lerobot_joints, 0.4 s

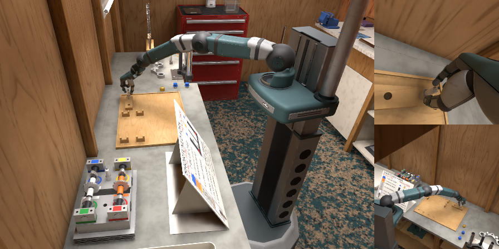R joints 43 83 37 23 0, 641 -520 73, 0 0 -100, 73 -68 0, 14, tips 15 27 125, 16 68 125, 6 43 75. Torso joints 759. Base. Camera 736 914 846, -25 -78 -58, -96 29 2
{"j1.pos": 43.0, "j2.pos": 82.8, "j3.pos": 37.5, "j4.pos": 23.0, "j5.pos": 0.1, "grip.pos": 14, "thumb_x.pos": 15.4, "thumb_y.pos": 26.9, "thumb_z.pos": 124.6, "index_x.pos": 15.6, "index_y.pos": 67.8, "index_z.pos": 125.3, "middle_x.pos": 6.3, "middle_y.pos": 43.4, "middle_z.pos": 74.6, "t1.pos": 758.6, "forward.pos": 0.0, "left.pos": 0.0, "turn_left.pos": 0.0}

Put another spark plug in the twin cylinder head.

{"j1.pos": 43.0, "j2.pos": 82.7, "j3.pos": 37.5, "j4.pos": 23.0, "j5.pos": 0.1, "grip.pos": 4, "thumb_x.pos": 15.5, "thumb_y.pos": 34.9, "thumb_z.pos": 124.6, "index_x.pos": 15.7, "index_y.pos": 61.5, "index_z.pos": 125.3, "middle_x.pos": 6.2, "middle_y.pos": 43.5, "middle_z.pos": 75.0, "t1.pos": 758.6, "forward.pos": 0.0, "left.pos": 0.0, "turn_left.pos": 0.0}
